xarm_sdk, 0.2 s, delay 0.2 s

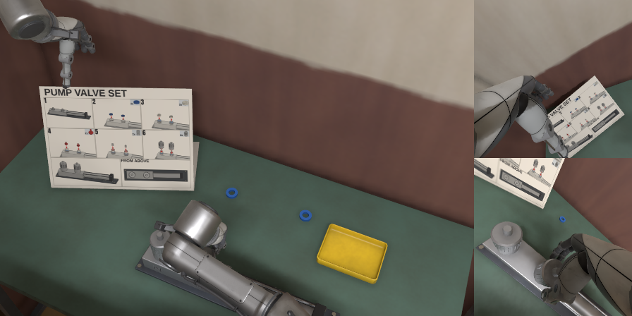R 460 -350 110, -29 6 -96, 94 -17 -29, 64, tips 12 11 134, 25 91 135, 6 91 135, -10 43 71. L 695 -45 480, 0 0 -100, -100 0 0, 104, tips 9 10 133, 25 -112 135, 6 -113 135, -11 -113 131. Camera -149 -529 1227, 64 10 -76, 15 -99 -1
right.set_servo_cartesian([460.4, -350.4, 109.9, -162.9, -0.2, 79.6])
right.set_gripper_position(522)
right.move_thumb(12.1, 11.0, 133.7)
right.move_index(25.5, 90.6, 135.2)
right.move_middle(6.4, 91.1, 135.2)
right.move_ring(-10.5, 43.4, 71.3)
left.set_servo_cartesian([694.9, -44.6, 480.2, 179.9, 0.1, -90.0])
left.set_gripper_position(850)
left.move_thumb(8.8, 9.9, 133.1)
left.move_index(24.9, -112.5, 134.8)
left.move_middle(6.5, -112.6, 135.3)
left.move_ring(-11.4, -113.3, 131.3)

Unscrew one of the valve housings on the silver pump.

right.set_servo_cartesian([460.4, -350.8, 109.1, -163.0, -0.1, 79.6])
right.set_gripper_position(449)
right.move_thumb(13.1, 16.0, 133.7)
right.move_index(25.5, 85.6, 135.2)
right.move_middle(6.4, 86.1, 135.2)
right.move_ring(-10.7, 43.4, 71.6)
left.set_servo_cartesian([694.8, -44.5, 480.2, 179.9, 0.1, -90.0])
